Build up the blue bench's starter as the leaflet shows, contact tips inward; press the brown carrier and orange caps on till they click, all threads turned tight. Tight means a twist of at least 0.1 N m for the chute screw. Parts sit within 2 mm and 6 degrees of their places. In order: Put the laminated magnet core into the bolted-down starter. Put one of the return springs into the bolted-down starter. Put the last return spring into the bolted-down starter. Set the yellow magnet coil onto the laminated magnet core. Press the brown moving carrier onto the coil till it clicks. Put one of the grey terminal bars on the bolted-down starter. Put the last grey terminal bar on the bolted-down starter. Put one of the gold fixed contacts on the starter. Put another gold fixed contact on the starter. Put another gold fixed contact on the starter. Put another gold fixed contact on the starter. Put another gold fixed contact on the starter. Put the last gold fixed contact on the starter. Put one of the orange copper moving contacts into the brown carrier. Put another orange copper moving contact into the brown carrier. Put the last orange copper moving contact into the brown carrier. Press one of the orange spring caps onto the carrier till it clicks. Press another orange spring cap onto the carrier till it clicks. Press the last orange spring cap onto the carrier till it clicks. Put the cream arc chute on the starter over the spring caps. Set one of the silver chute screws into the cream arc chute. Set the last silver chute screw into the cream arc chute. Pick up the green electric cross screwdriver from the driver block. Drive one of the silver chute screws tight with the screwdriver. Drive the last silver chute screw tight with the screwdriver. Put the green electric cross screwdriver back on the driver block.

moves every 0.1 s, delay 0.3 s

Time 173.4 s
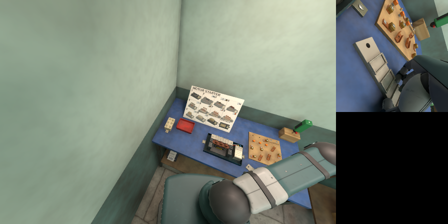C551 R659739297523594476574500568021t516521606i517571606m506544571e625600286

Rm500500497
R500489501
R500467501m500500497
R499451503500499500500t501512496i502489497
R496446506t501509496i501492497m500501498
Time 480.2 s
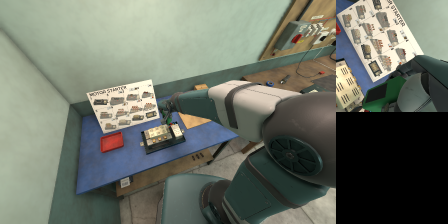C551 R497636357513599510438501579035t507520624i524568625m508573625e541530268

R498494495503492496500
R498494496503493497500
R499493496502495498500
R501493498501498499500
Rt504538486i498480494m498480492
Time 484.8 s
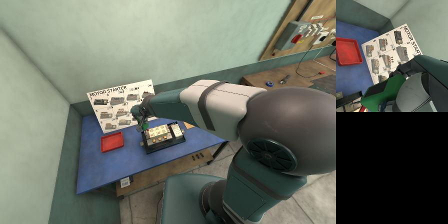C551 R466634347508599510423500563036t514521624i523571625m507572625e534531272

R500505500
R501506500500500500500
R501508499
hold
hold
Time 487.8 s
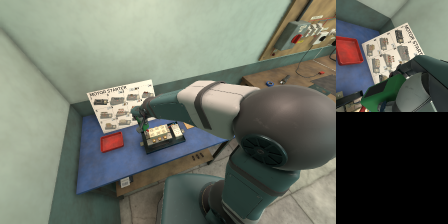C551 R465636347508599510423499563036t514521624i524571625m508572625e533532273

hold
hold
R501503500
hold
R501504500
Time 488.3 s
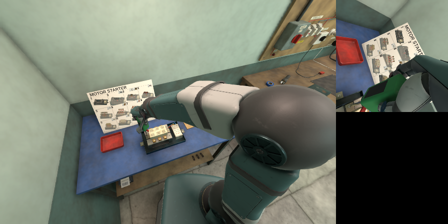C551 R465636347508599510422499563036t514521624i524571625m508572625e533532273

hold
hold
Rt512538486m497480493
hold
Rt519539486m497479493
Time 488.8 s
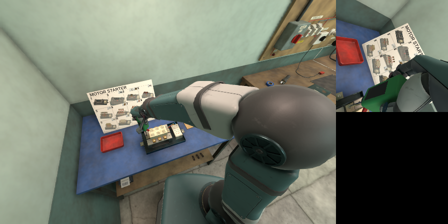C551 R465636347507599511422499563035t508521623i524569625m508573625e533532273

R504500502t522539486i498485496
R505497503t524540486
R503496502501499498500
R501496499502495497500t525540485i497485495
R499496497503493496500
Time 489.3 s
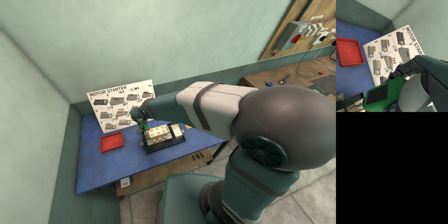C551 R464636346507599511421499562034t503521623i524567625m508573625e533532273

R499495497504492496500
R499495498504492496500t522541484
R499494498503493497500
R500493498503494498500
R500492498503496498500
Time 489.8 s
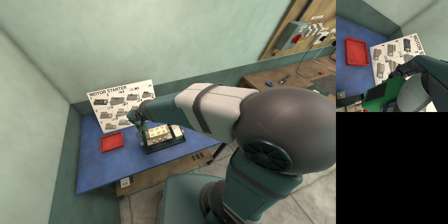C551 R462636343511598517413501550036t509520624i524568625m508572625e533531272

R501492500502498499500
Rt506539486i497482494
hold
hold
R502491501501500501500
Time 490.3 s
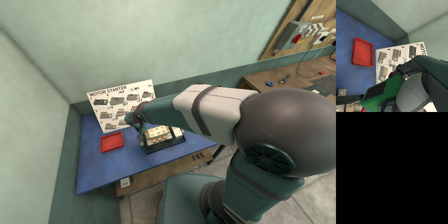C551 R461636341514596523408504540036t513520624i524569625m507572626e533531271

R500491499502498500500
R500491498502497499500
R500491498502496499500
R500491499
hold
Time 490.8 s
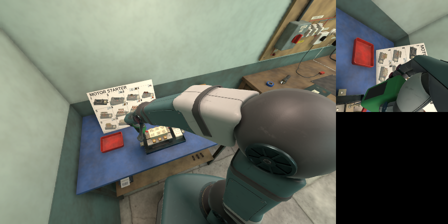C551 R461637340514596524408504538036t511520624i524570625m507572626e533531271

R500500501500500500500
hold
R502499500500501500500
R504498505498506502500
R506497509496510504500
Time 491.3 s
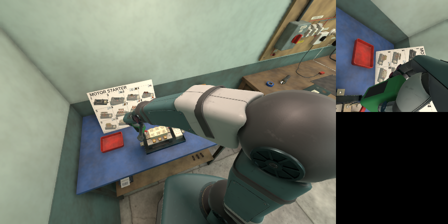C551 R461635340514595526407504535036t513520624i523570625m506572626e534531270

R507496510495512505500t504538486m499481493
R508496510495513505500
R508496510495513505500
R508495510496512505500
R506487508497509504500
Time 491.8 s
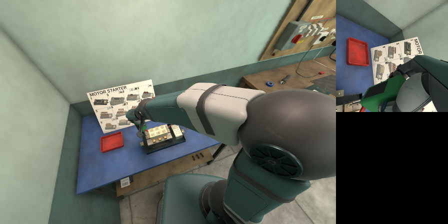C551 R463634343512597520412502547036t513520624i523570625m506572626e534531271

R504479505498506502500
R503484502
hold
R500499501
hold
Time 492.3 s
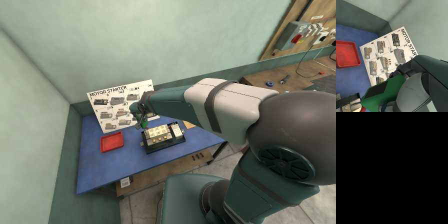C551 R465628347507599510422499563036t512520624i523570625m506572626e536531270

R502496501500501500500t504538486
R508482509500504501500
R515469519499508501500
R525469528498513502500
R532475534497516502500
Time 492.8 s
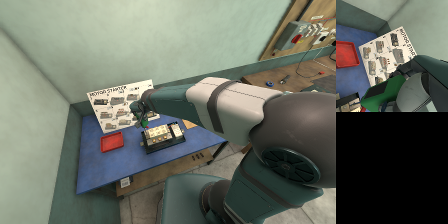C551 R466626348508599510423500564036t512520624i523570625m506572626e537530269

R536478536498517503500
R539479536498517503500
R541480534498517503500
R540482530498515502500
R527488519499509501500
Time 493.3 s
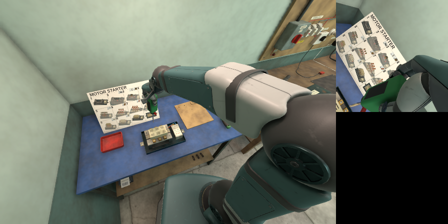C551 R481612363504600504443499582036t511521624i523570625m506572626e540530268

R512495507
hold
hold
hold
hold
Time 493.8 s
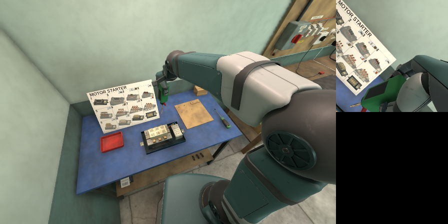C551 R493606373502600501458500591036t511521624i523570625m506572626e541530270

B500500498
Rt504538486m500481492 B500500492
B500500483
B500500474
R501499500 B500500466
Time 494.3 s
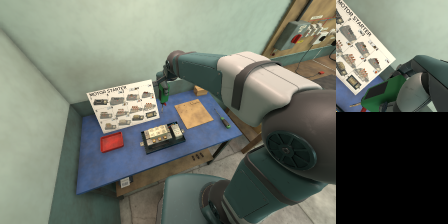C551 R494606373502600501458500591036t511521624i523570625m506572626e541530270

R501499500500501500500 B500500458
B500500450
B500500443
Rt508537487m498480492 B500500437
R501499500 B500500432
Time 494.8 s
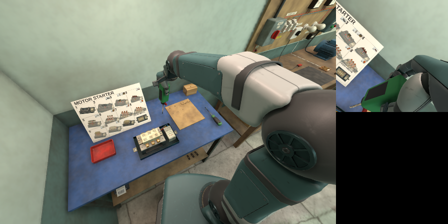C551 R494606374502600501459500591035t509521624i523570625m507573626e541530269

B500500428
B500500424
B500500421
B500500420
B500500419
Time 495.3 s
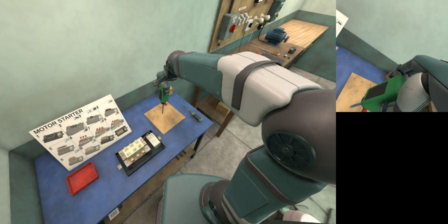C551 R494606374502600501459500591036t510521624i523570625m507572625e541530269

B500500418
B500500419
B500500422
B500500425
B500500429
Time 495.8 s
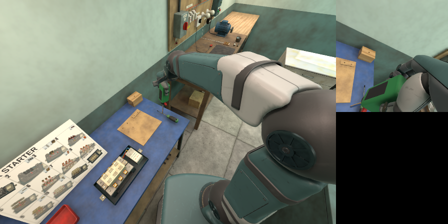C551 R494606374502600501459500591036t510521624i523570625m507572625e540530269

B500500433
B500500440
B500500446
B500500453
B500500460
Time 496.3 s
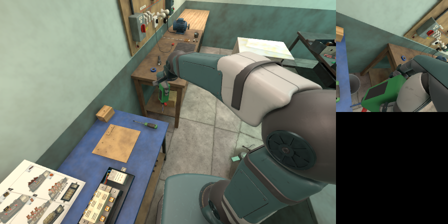C551 R494606374502600501459500591036t510521624i523570625m507572625e541530269

B500500469
R499499500 B500500477
Rt508538486 B500500486
R499498499 B501500494
R500498499 B507500499
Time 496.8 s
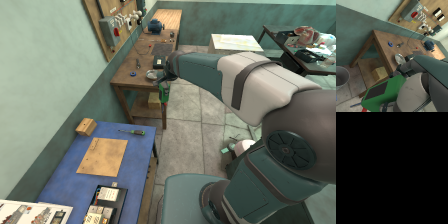C551 R494606374502600501459500591036t510521624i523570625m507572625e541530269

B519500501
R501500502500500500500 B533500501
B544500500
R500500502 B553500500
B558500500
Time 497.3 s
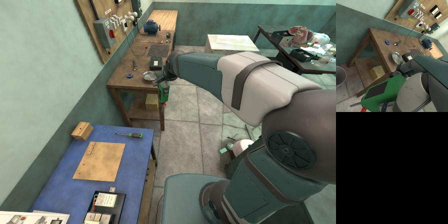C551 R494606374502600501459500591036t512521624i523570625m507572625e541530269

B561500500
B559500500
B554500500
B547500500
B536500500
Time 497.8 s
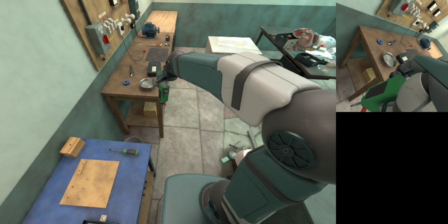C551 R494606373502600501459500591036t512521624i523570625m506572625e541530266

B523500499
B509500500
B501500505
B499500512
Rt505538486 B499500521
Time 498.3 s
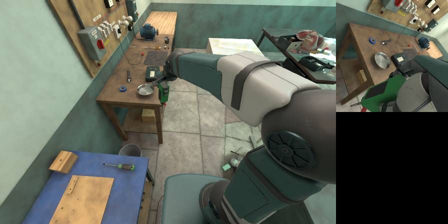C551 R494606373502600501459500591036t512521624i523570625m506572625e541530268

B500500530
R499499499 B500500539
B500500547
B500500553
B500500559
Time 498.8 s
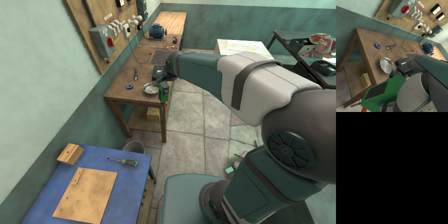C551 R494606373502600501459500591036t511521624i523570625m506572625e541530269

B500500565
R499498499 B500500571
B500500575
B500500577
B500500579
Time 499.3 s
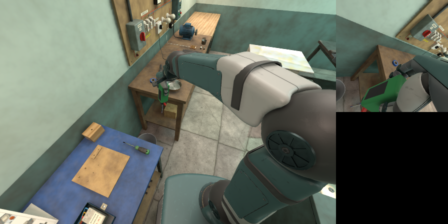C551 R493606373502600501459500591036t511521624i523570625m506572625e542530270

B500500581
R500499499 B500500582
B500500581
B500500579
B500500576
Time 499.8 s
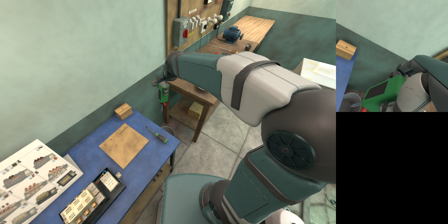C551 R493606373502600501459500591036t511521624i523570625m506572625e542530270

B500500573
B500500568
B500500563
B500500557
R501499500 B500500550
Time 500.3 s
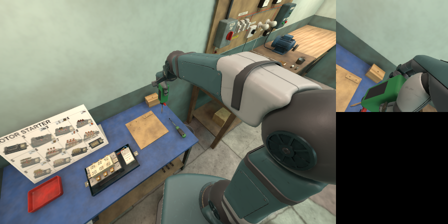C551 R493606373502600501459500591036t511521624i523570625m506572625e542530270

B500500542
B500500535
B500500527
B500500517
R501499500 B500500509
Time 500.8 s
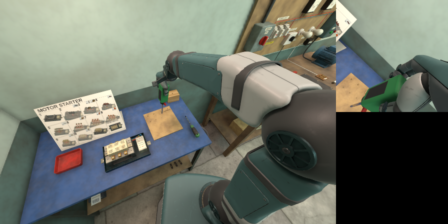C551 R493606373502600501459500591036t511521624i523570625m506572625e542530270

hold
hold
R500498502
R502494515
R504492530501502499500
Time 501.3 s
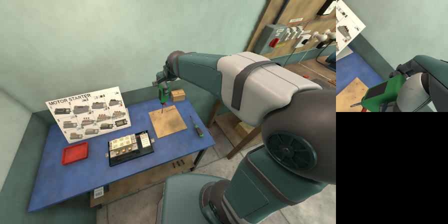C551 R494606373502600501459500591036t511521624i523570625m506572625e541530269

R505502542501502499500
R507513547501502498500
R510518548501502498500
R512518548501503499500
R514517548502503499500
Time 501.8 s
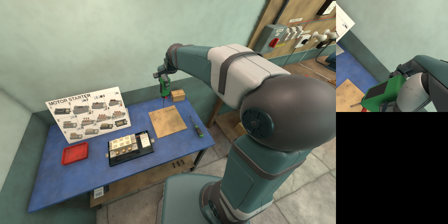C551 R495605385503600502461500592036t511521624i523570625m506572625e538532279

R515517548502502498500
R517518547502502498500
R518518546502503499500
R520517546501503499500
R522516546501502498500
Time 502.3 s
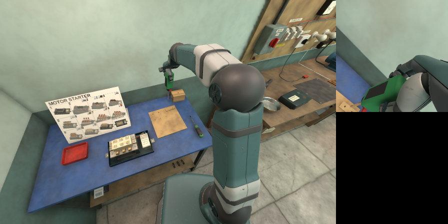C551 R502616414507600502465500594036t511521624i523570625m506572625e534542301

R524517546502502498500
R525517545502502498500
R525516544502503499500
R525515540501503499500
R516513524501501499500
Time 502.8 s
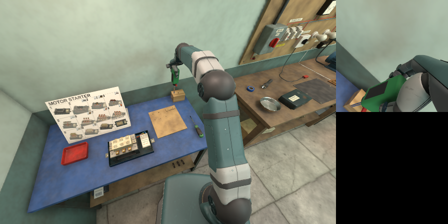C551 R512625436510599503469500595036t511521624i523570625m506572625e534559322

R507510508
R501503500
hold
hold
hold
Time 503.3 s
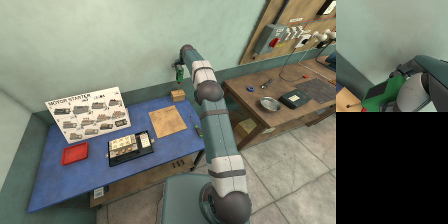C551 R521634452512599504472500596036t511521624i523570625m506572625e537578336

hold
hold
R500502499501500500500
R499504498
R499506499
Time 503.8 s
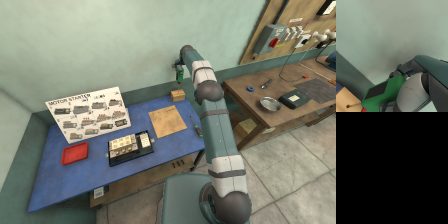C551 R521634452512599504472499596036t511521624i523570625m506572625e537578336

R500508500
R500509500
R500508499
R500504499
hold
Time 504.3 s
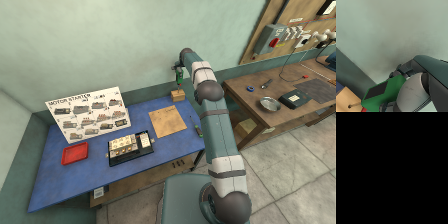C551 R521638452512599505472499596036t511521624i523570625m506572625e537577335

hold
R500510499
R500521499
R500525500
R500523500
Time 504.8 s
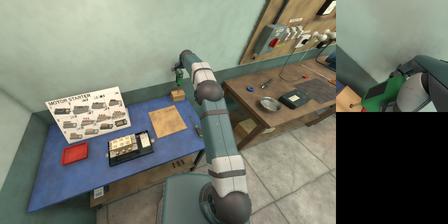C551 R521640452512599505472498596036t511521624i523570625m506572625e536578335

R501515499
R501508500
R500504500
R500504500
hold
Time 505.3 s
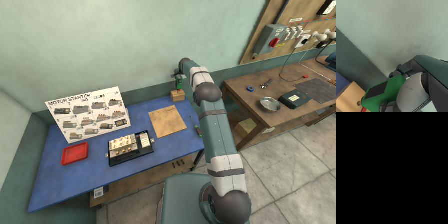C551 R521652452512599505472499596036t511521624i523570625m506572625e536581337

hold
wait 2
R500499499t505529492i499485496m499485495
Rt501510498i500495499m500495499
Rt500499500i500501500m500501500
Rt500497500i499503500m500503500
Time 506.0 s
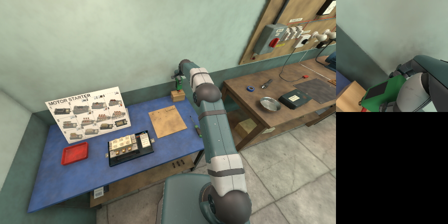C551 R521653452512599505472499596036t511521624i523570625m506572625e536582337

Rt500496500i499505500m500505500
Rt502487499i500515499m500515499
Rt503490500i501512500m500511500
R500501500t503494500i501507500m500505500
Rt502500500
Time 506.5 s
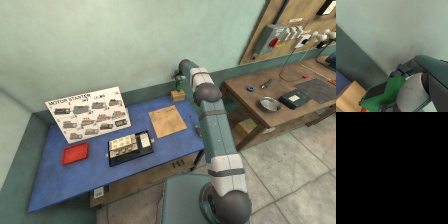C551 R521653452512599505472498596043t511517624i523573625m507575626e536581337

hold
Rt501501500
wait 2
R500479500t500489501i500512500m500511500
R500459499t500486500i500513500m500515499
R501454491t500488500i500512500m500513500
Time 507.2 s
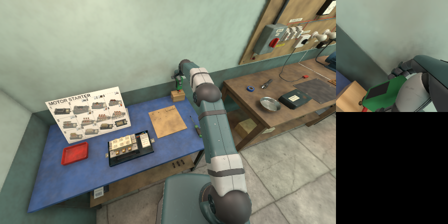C551 R521653452512599505472499596061t515509624i524584625m507585626e536582337

R503462481
R505472469
R506481459
R506485454
R506487456
